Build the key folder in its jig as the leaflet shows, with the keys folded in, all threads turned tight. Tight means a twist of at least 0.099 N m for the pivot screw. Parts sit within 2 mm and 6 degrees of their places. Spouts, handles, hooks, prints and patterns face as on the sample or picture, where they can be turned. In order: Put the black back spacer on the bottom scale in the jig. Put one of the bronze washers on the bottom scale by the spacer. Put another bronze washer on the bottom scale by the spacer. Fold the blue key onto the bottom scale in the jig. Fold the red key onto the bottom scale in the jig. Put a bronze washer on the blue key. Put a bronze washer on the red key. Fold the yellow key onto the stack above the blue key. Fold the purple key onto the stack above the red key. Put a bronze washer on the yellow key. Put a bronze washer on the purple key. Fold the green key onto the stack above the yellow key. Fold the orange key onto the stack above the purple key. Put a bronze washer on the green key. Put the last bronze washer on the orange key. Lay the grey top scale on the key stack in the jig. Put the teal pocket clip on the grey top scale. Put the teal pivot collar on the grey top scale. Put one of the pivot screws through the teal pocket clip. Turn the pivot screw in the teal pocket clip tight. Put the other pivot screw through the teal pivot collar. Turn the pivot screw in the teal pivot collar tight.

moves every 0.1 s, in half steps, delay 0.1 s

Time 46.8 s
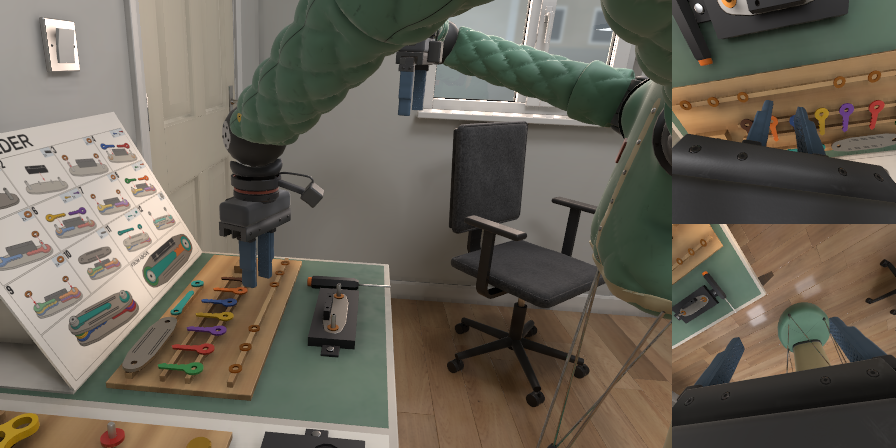C519 R540520482500600500533500594110e574483602 L474579417500600500471500404029e540466326

L474512493498468501500
L492508497499488503500
hold
hold
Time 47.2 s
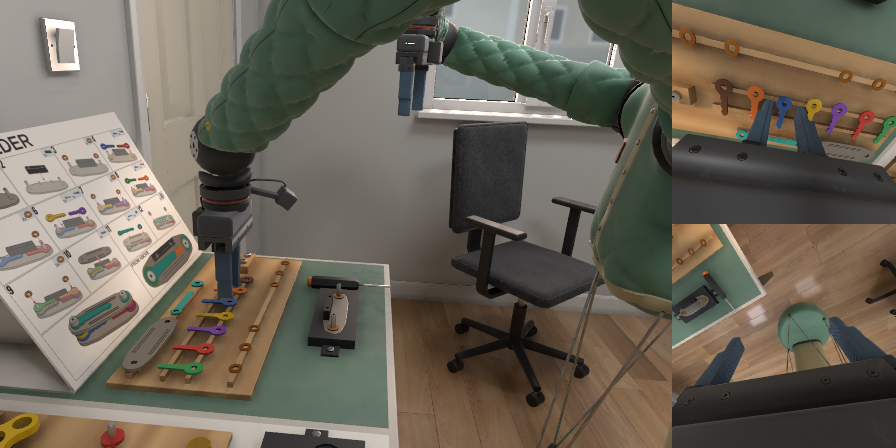C519 R540520482500600500533500594110e574482602 L468581416500600500493500400029e539466328

hold
L503504501
L503510501
L502514499
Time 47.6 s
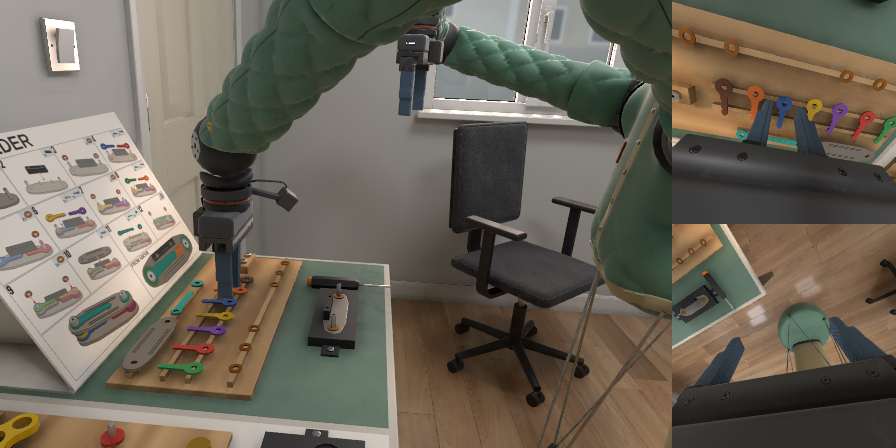C519 R540519482500600500533500594110e574483602 L468582416499600500493500400029e538466328

L502516499
L504514500
L503508501
L503502501
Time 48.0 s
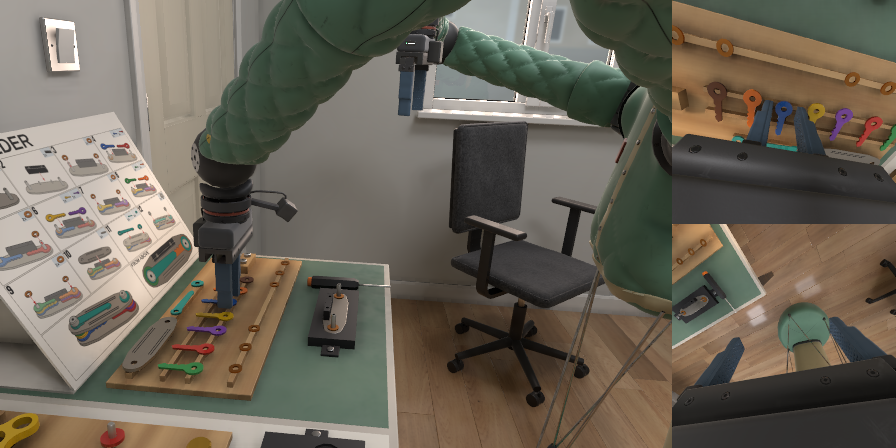C519 R540520482500600500533500594110e574483602 L469586416499600500493500400029e537467329

L503498501500500500471
hold
hold
hold
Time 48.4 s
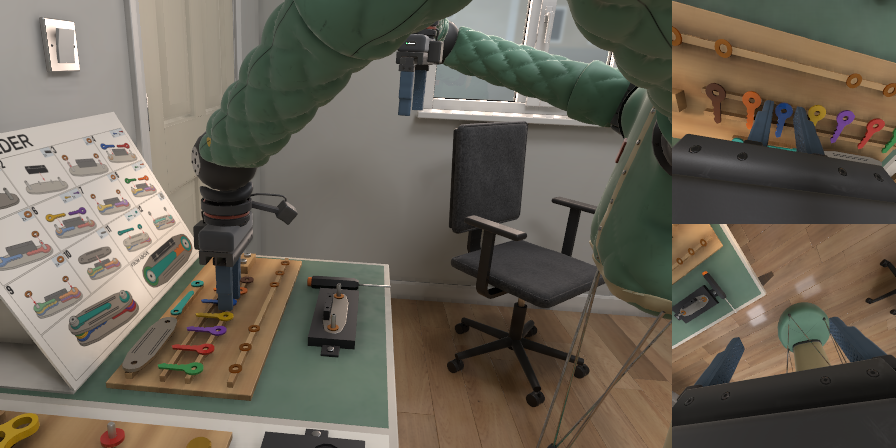C519 R540520482500600500533500594110e574483602 L468586416500600500493500400021e537468329

hold
L503488501
L504478500500502500500
L514466497500512500500
L528460492500528500500
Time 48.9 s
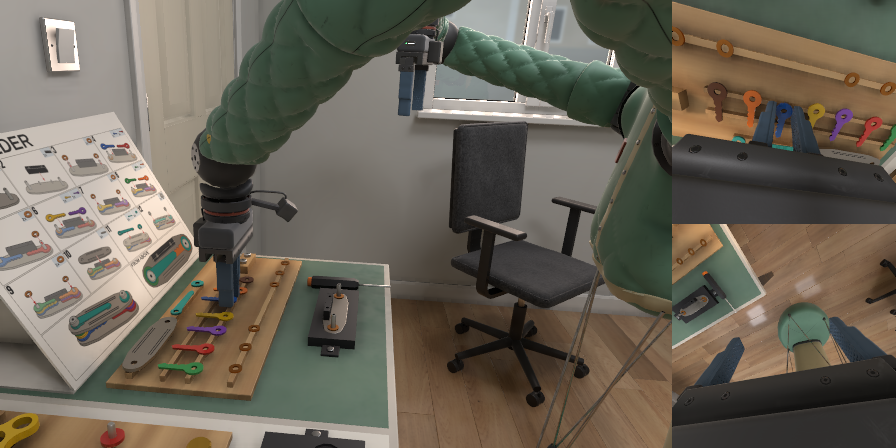C519 R540520482500600500533500594110e574483602 L469584416500600500491500400021e539467327

L551462482500556500500e526516459
L575470474500584500500e537528442
L585482469499594498500e542536437
L590490468499600498500
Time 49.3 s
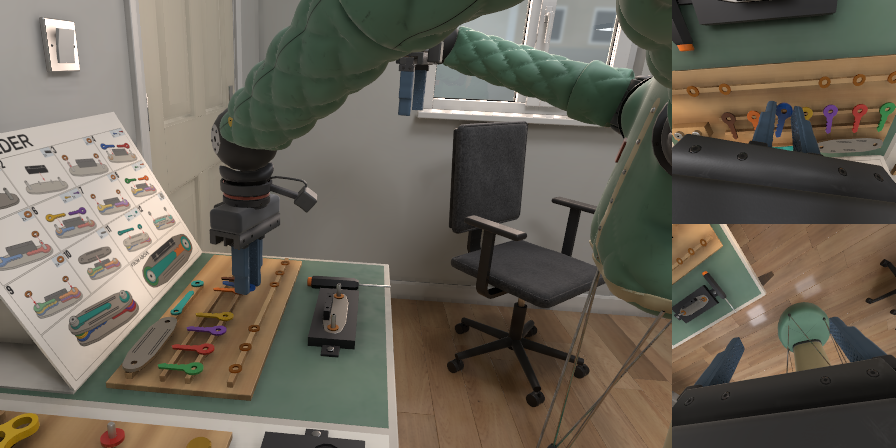C519 R540519482500600500533500594110e574482602 L481577411499600500447500415021e549471314

L586498470499598498500
L587500472498598501500
L585504473498596501500
L579508474499588498500e540554452
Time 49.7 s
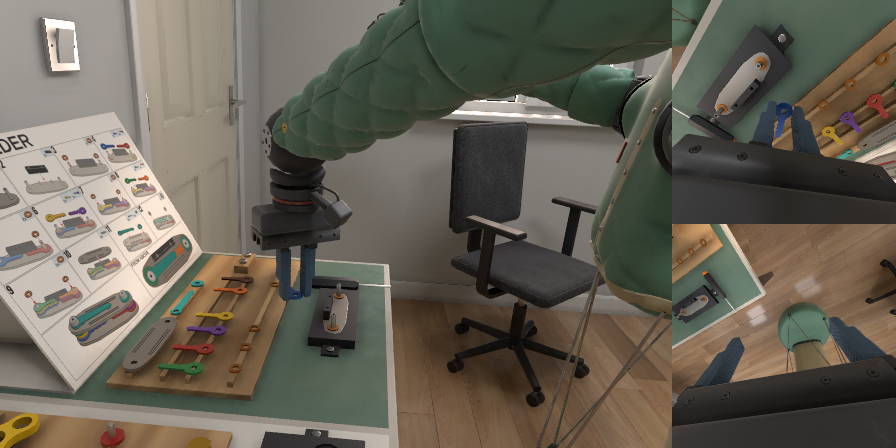C519 R540520482500600500533500594110e574483602 L498577405499600500404499471021e560481300

L553510481499558498500
L527510490500530500500
L511506499
hold
